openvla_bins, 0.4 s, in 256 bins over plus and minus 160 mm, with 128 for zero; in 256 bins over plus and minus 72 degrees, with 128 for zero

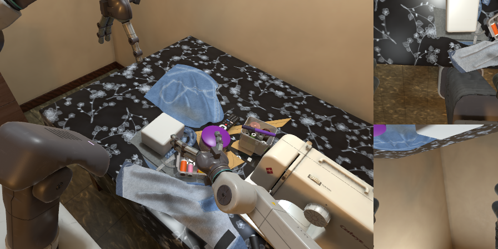R 31 42 739, -35 -54 76, -93 11 -35, 126, tips 0 -75 146, 12 74 147, -12 74 147. L -187 -218 672, -10 68 73, 77 52 -37, 126, tips 0 75 145, 12 -74 147, -12 -74 147. Camera 770, 10 -68 -73

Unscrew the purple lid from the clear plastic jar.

143 145 123 148 147 133 255 128 128 128 128 128 128 128 128 128 128 128 128 128 128 128 255 128 128 128 128 128 128 128 128 128
